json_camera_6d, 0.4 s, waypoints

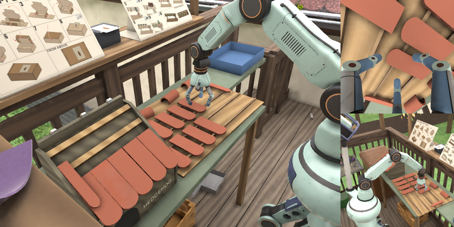R 141 -62 1236, 4 82 56, -74 -35 57, 77, tips 0 -46 146, 40 23 146, -41 23 146. Base. Camera 728, -4 -82 -57
{"arm": {"position": [0.141, -0.062, 1.236], "rotation": [-0.668, 0.443, -0.599, -0.743, -0.353, 0.568], "gripper": 0.077, "thumb": [0.000, -0.046, 0.146], "index": [0.040, 0.023, 0.146], "middle": [-0.041, 0.023, 0.146]}, "base": [0.000, 0.000, 0.000]}

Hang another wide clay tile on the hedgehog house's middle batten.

{"arm": {"position": [0.140, -0.047, 1.250], "rotation": [-0.667, 0.444, -0.599, -0.744, -0.354, 0.567], "gripper": 0.077, "thumb": [0.000, -0.047, 0.146], "index": [0.040, 0.023, 0.146], "middle": [-0.041, 0.023, 0.147]}, "base": [0.000, 0.000, 0.000]}
